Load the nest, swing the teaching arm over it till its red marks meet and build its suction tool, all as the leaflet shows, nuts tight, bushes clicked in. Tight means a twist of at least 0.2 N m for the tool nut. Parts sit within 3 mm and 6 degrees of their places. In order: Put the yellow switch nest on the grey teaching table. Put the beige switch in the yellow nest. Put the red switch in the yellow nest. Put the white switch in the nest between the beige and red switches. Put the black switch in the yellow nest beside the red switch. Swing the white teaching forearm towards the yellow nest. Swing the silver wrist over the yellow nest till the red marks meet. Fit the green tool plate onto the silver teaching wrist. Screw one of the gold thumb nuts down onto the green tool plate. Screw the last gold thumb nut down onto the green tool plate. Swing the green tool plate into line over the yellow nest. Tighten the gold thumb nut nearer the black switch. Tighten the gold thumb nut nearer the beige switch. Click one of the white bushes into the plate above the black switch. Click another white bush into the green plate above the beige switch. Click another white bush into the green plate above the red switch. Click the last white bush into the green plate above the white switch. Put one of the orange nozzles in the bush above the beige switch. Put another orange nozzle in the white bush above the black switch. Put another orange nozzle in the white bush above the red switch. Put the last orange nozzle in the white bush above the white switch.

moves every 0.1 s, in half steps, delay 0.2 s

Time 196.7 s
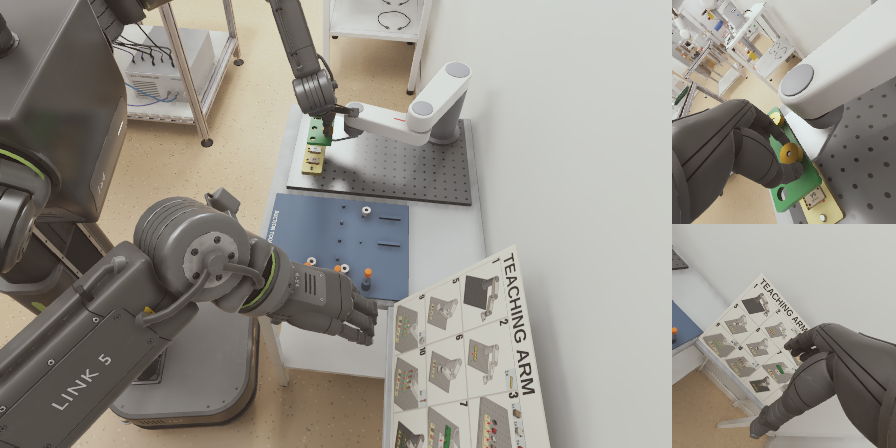C555 R497615297500600500600500505081t513490603i518589604m503590605r489590602l476588586e422583241 L498675439500600500487500401013t513478604i513443605m506464556r492467551l482467546e459583461

L499498501500518500500t500495499i500505499m500500505r500500504l500500503
L499498501500560500500t500490498i500509498m500499502r500499501l500500501e484482515
L497500500500604500500t501488497i501511497m500500497r500500497l501500498
L494500500499636501500e427508589
L494498500499652501500t500488497m500500497r500500498l501499498e391550623
L496498501499658499500i502510497m500500497r500500498l500500498e359576640
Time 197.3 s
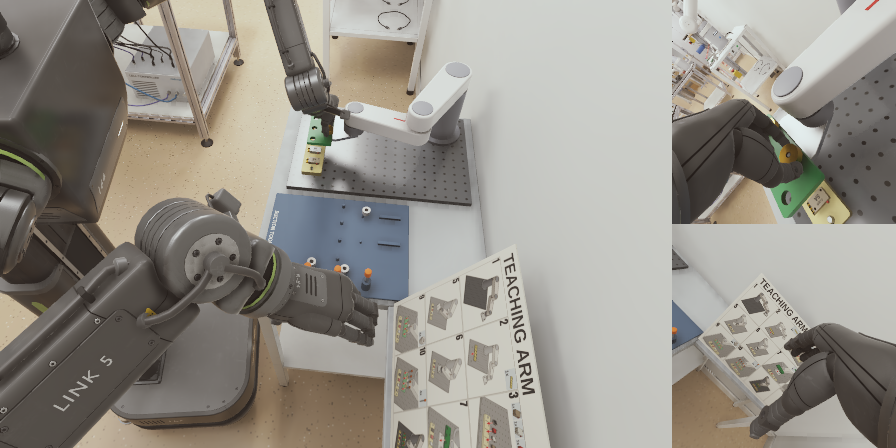C555 R497615297500600500600500506081t513490603i518589604m503590605r489590602l476588586e422583241 L498675439500600500461500408011t513478604i513445605m506463559r492466553l482467548e457581464

L498496504500658497500i502512497r500500498l500500498e351584622
L501496507499656496500i502512497m500500497r500500498l500500498e365572590
L501496507499648496500t501492498i501510498
L503496506499608493500t500496499i500504499m500499500l501500500e440520530
L501496504497552491500t499500500i500499500m500500502r500500501l500500501
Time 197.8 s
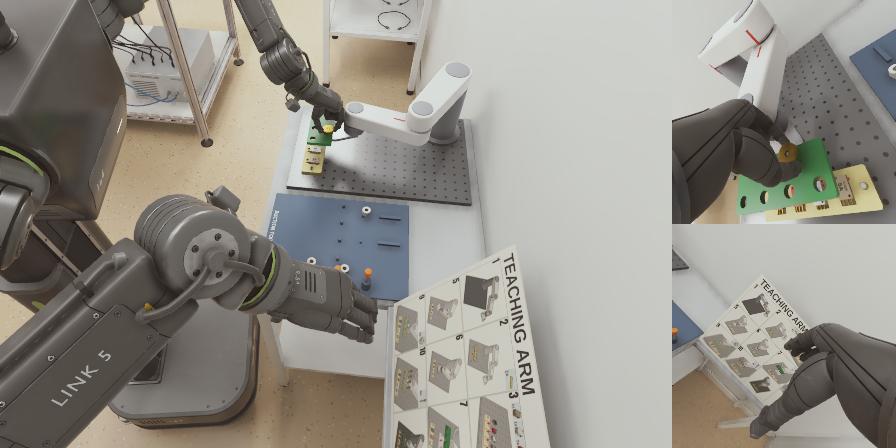C555 R497615297500600500600500505081t513490603i518589604m503590605r489590602l476588586e422583241 L497675438497600500401497489010t513476604i513444605m506464555r492467550l482467545e434592487

L498498504497478494500t498501500
L498496504499416499500t498501500i501498500
L499498501499372499500
L500496497500350497500i500499500e582522458
L499496499502350496500e597510446
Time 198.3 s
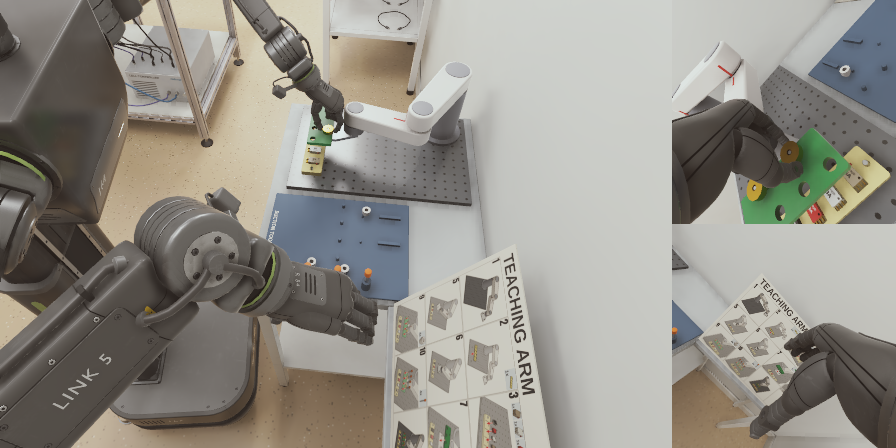C555 R497615297500600500600500506081t513490603i518589604m503590605r489590602l476588586e422584241 L497675439498600500401498516013t513478604i513442605m506464556r492466550l482467545e426597490

Re500494500 L499496496503360497500i500501500e619462419
L500496500504366499500i500501500e631416391
L500494503506360500500t500501500r500500501l500500501e632392366
L500492506507366499500t500499500i499500500m499500506r500500505l500501505e608402367
L498492504507408499500t500495499i500504499l500500504e570436400
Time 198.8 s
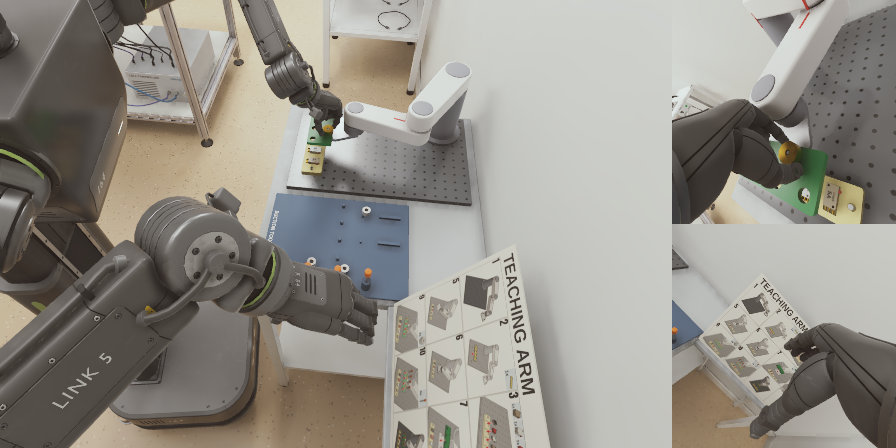C555 R497615297500600500600500505081t513490603i518589604m503590605r489590602l476588586e422583241 L497675438499600497431497427014t513479604i513441605m506464556r492466550l482467545e445595479

L499494501506470497500t501490498i501508498m500500502r499499501l500500501e531462448
L497498503503544500500t501488497i501511498m500500497r500500497l501500498
L496498501501602501500i501510498m500500497r500500497l501500498e458490551
L494498500499638501500t502488497m500500497r500500498l501499498e417526601
L494498500500654500500t500488497m500500497r500500498l501500498e379560631
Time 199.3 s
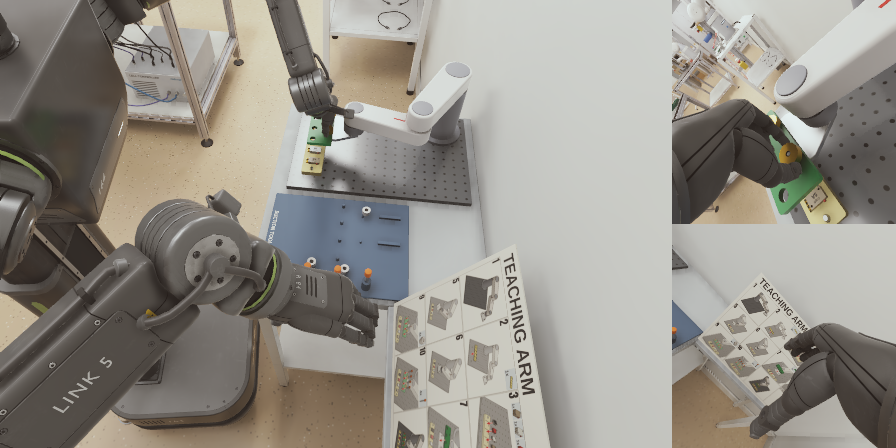C555 R497615297500600500600500505081t513490603i518589604m503590605r489590602l476588586e422583241 L498675438501600500472500404011t512477604i513444605m505464559r492466553l482467548e458582463

L497498503499658499500i502510497r500500498l500500498e357584631
L500496506500658497500t498490497i502512497m500500497r500500498l500500498e350584612
L501494507500654494500e374564579
L503494509499642493500t497493498i502510498l500500499e410540547
L503494509497598491500t498498500i500502500m500500501e444520526
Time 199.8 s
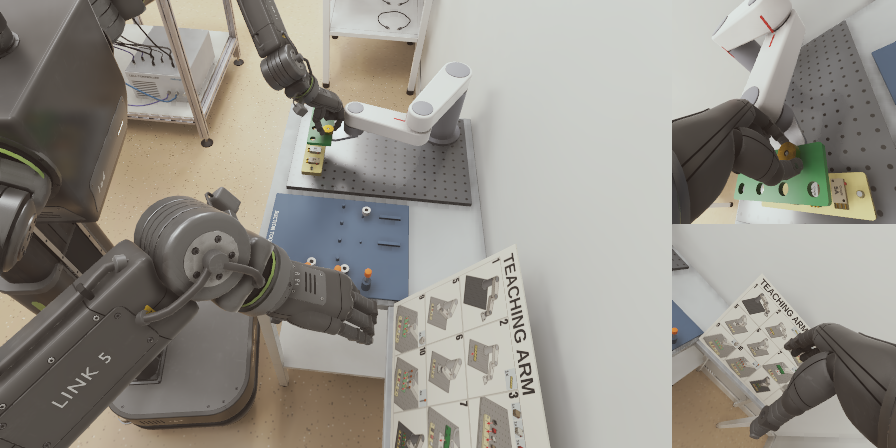C555 R497615297500600500600500506081t513490603i518589604m503590605r489590602l476588586e422583241 L497675438497600499408497462009t515475604i512442605m505464555r492466550l482467545e437592485

L501496510497544491500t499501500i499495501r500500501l500500501e470518515
Re503502500 L501498507499472496500t499502500i499493501e490526504
L501496504499410499500t498502500i499494500
L500496503499368499500i500498500
L499496499502350496500e585524455
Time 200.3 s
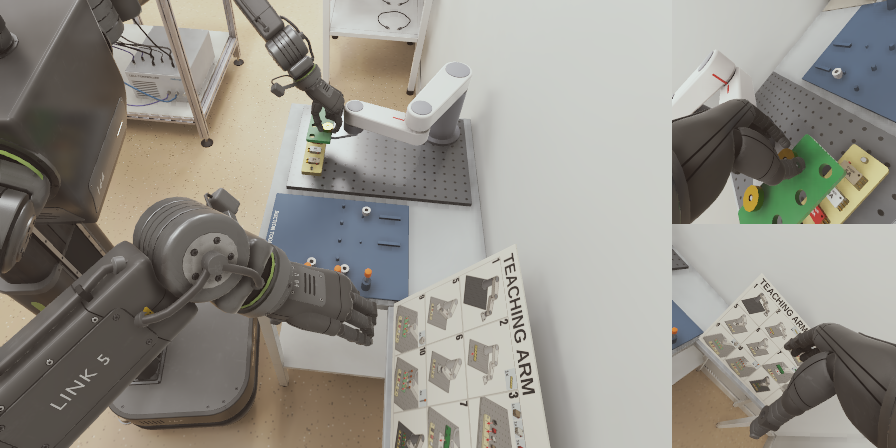C555 R497615297500600500600500506081t513490603i518589604m503590605r489590602l476588586e422583241 L497674439499600500405499531008t518475604i513445605m505464555r492466549l482467545e425598491

L497496497502352496500e608498439
Re501500501 L497496497503362497500t499502500m500500503r500500502l500500501e629440415
L499494501504366499500t499503500m500500504l500501502e639396384
L500492506506358500500i500501500l500500501e633378362
L498492510507368499500t498500500m500499505r500500504l500500504e606400365
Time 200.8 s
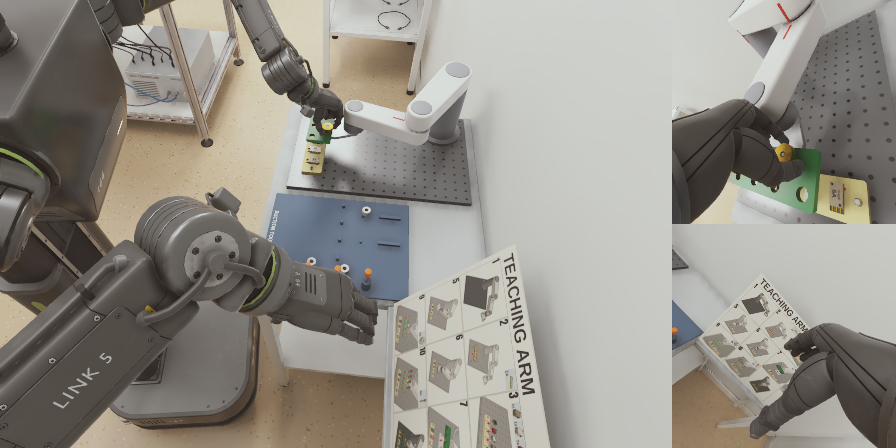C555 R497615297500600500600500505081t513490603i518589604m503590605r489590602l476588586e422583241 L497675439499600498415498447012t515477604i513441605m505464555r492466550l482467545e440600483

L496492507507412499500t498494499i500507499m500500503r500500503l500500502e566438404
L494496503506478500500t499489498i501512498m500499500r499499500l501500500e527468455
L493498501503552500500t500488498i501514497m500500497r500500497e491474503
L493498498501608501500i501514497l501499498e456492553
L493498498499640501500t500493498i501513497m500500497r500500498l500500498e413530605
